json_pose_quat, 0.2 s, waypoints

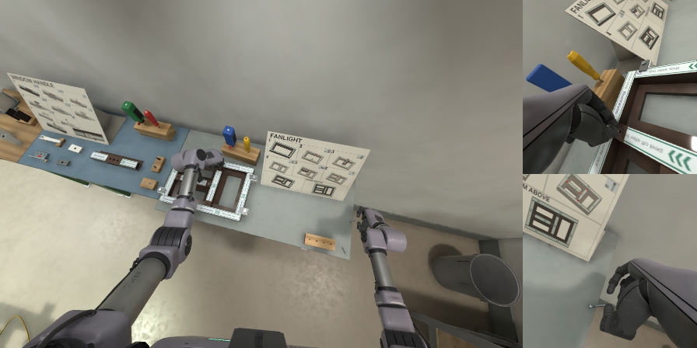R 374 -437 31, -5 14 -99, 96 -28 -8, 8, tips 15 30 108, 22 62 110, 5 43 74, -11 40 66, -27 38 59. L 573 242 85, 7 4 -100, -65 76 -2, 0, tips 15 -41 124, 21 -52 125, 5 -48 125, -11 -41 61, -27 -39 55. Base. Camera 216 4 944, 36 3 -93, 8 -100 0
{"right": {"position": [0.374, -0.437, 0.031], "rotation": [0.072, -0.799, -0.597, -0.025], "gripper": 0.008, "thumb": [0.015, 0.030, 0.108], "index": [0.022, 0.062, 0.110], "middle": [0.005, 0.043, 0.074], "ring": [-0.011, 0.040, 0.066], "little": [-0.027, 0.038, 0.059]}, "left": {"position": [0.573, 0.242, 0.085], "rotation": [0.041, -0.346, 0.937, 0.007], "gripper": 0.000, "thumb": [0.015, -0.041, 0.124], "index": [0.021, -0.052, 0.125], "middle": [0.005, -0.048, 0.125], "ring": [-0.011, -0.041, 0.061], "little": [-0.027, -0.039, 0.055]}, "base": [0.000, 0.000, 0.000]}

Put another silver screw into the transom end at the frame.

{"right": {"position": [0.374, -0.437, 0.026], "middle": [0.005, 0.044, 0.074], "little": [-0.027, 0.038, 0.060]}, "left": {"position": [0.571, 0.242, 0.082], "rotation": [0.033, -0.346, 0.938, 0.009], "thumb": [0.015, -0.044, 0.123], "index": [0.021, -0.051, 0.124], "middle": [0.005, -0.047, 0.125], "ring": [-0.011, -0.041, 0.062]}}
